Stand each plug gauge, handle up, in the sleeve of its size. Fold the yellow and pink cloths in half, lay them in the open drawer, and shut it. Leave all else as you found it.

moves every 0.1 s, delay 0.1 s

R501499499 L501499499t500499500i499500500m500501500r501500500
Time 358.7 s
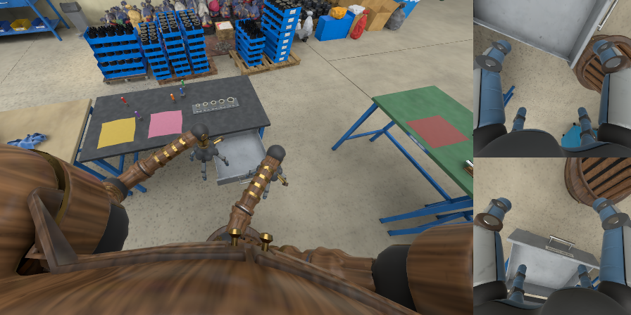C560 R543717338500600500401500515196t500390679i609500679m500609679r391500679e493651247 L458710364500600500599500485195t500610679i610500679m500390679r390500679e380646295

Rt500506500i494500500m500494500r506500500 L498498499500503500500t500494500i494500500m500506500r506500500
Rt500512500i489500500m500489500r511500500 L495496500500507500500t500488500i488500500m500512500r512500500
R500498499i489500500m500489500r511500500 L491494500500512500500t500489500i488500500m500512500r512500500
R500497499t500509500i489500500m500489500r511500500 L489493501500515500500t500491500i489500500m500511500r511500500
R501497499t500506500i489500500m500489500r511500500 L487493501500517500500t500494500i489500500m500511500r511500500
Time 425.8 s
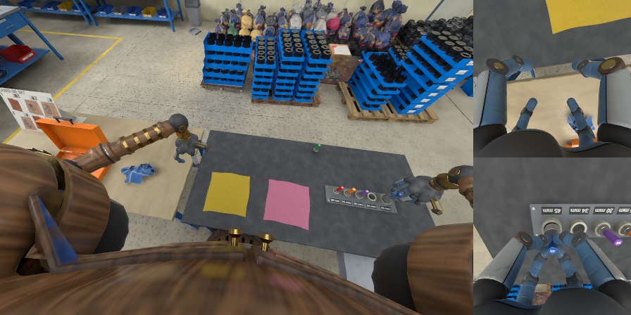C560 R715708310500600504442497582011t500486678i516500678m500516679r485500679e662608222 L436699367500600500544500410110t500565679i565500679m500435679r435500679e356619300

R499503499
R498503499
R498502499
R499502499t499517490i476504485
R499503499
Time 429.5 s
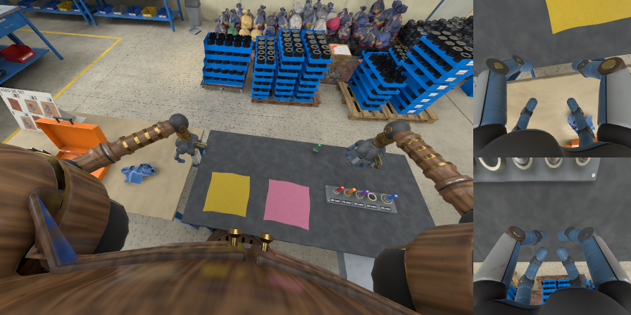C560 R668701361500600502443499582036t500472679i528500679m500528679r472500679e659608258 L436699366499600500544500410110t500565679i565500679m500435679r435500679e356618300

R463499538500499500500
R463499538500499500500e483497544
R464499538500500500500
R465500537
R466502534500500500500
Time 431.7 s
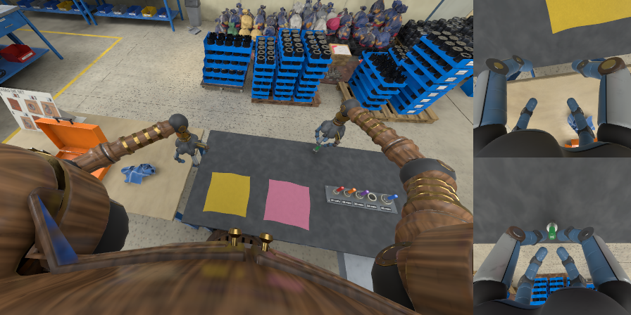C560 R636708396499600500442500582033t500474679i526500679m500526679r473500679e641611294 L436699366500600500544500410110t500565679i565500679m500435679r435500679e357618299

R501520498t500505500i495500500m500495500r505500500
R500517498t500505500i495500500m500495500r504500500
R499510499500500499500t500505500i495500500m500495500r505500500
R499505499t500505500i495500500m500494500r505500500
R500503499t500505500i495500500m500500499r505500500
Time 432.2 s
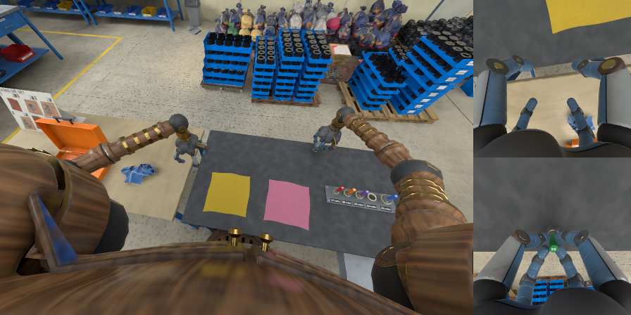C560 R637717395500600500442500582020t500481679i520500679m500520679r479500679e638614295 L436699366500600500544500410110t500565679i565500679m500435679r435500679e356619299

Rt500505500i495500500r505500500
Rt500501499i499500499m500501499r505500500
Rt500502499i497500498m500499499r501500499
R500499499t500508496i488500493m500488495r510500494
Rt500513493i479500489m500480490r517500489
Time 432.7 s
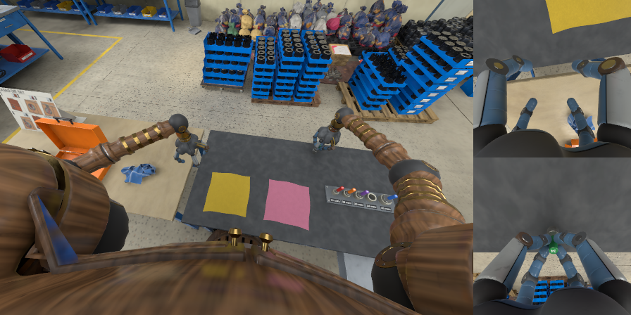C560 R637718396500600500442500582016t500485679i517500679m500520679r483500679e637614296 L436699366500600500544500410110t500565679i565500679m500435679r435500679e357619299

Rt500513492i479500488m500480489r518500489
R500496499t500512493
R500487499
R499476499t500512493i480501488m500480489r518501489
R499464498t500514492i477501486m500478487r521501487e511484499
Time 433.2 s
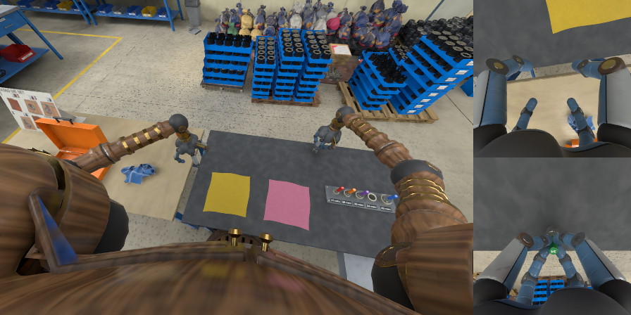C560 R637714395500600500442500582012t500487678i515500679m500518678r485500678e638614295 L436699366500600500544500410110t500565679i565500679m500435679r435500679e356618299

R500454498t500516490i475501484m501475485r523501485e514478499
R502449497t500517490i474501483m501474484r524501485e514478498
R503451493e514479495
R514465480
R524481467
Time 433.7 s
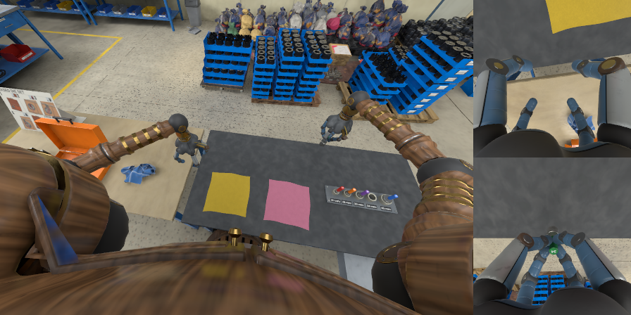C560 R638690393501600501442500582011t500488678i515500679m500518678r485500678e647603291 L436699366500600500544500410110t500565679i565500679m500435679r435500679e356618299

R530492458
R531496457
R530498457e516500464
R529499457e514498464
R530498458e512499464
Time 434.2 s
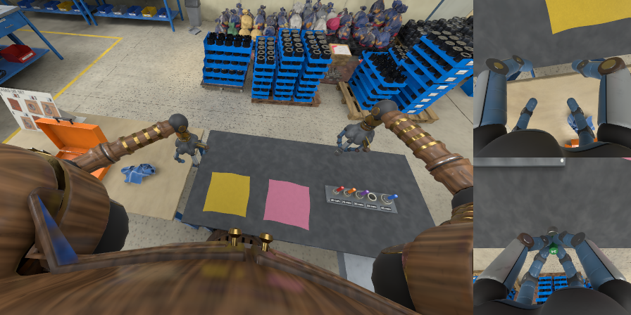C560 R654688371500600500442500582011t500488678i515500679m500518678r485500678e658603269 L436699366500600500544500410110t500565679i565500679m500435679r435500679e356618299

R530498458e510499464
R529498457e509498464
R529498458e507498465
R530498458e505498466
R529498458e504497466
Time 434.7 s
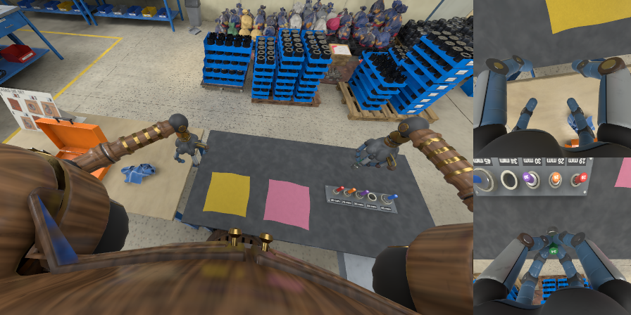C560 R671688348500600500442500582011t500488678i515500679m500518678r485500678e664602246 L436699366500600500544500410110t500565679i565500679m500435679r435500679e356618300

R529498458t500516490i473502483m500474483e503497467
R529498458e501498468
R529497458e500496468
R528499458e500495471
R526507462e498499476
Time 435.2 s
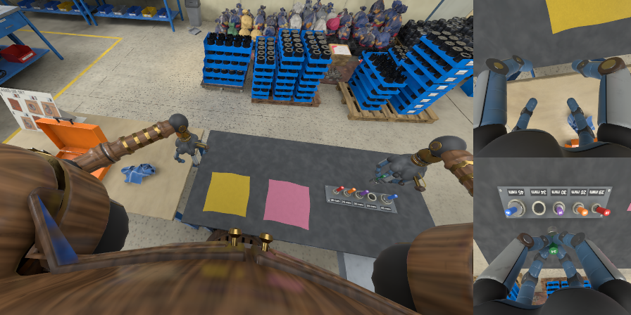C560 R688688325500600500442500582011t500488678i515500679m500518678r485500678e665601225 L436699367500600500544500410110t500565679i565500679m500435679r435500679e356618300

R522516468e496505483
R512528481e495512495
R503535494e494517505
R498530500e495515508
R498518500
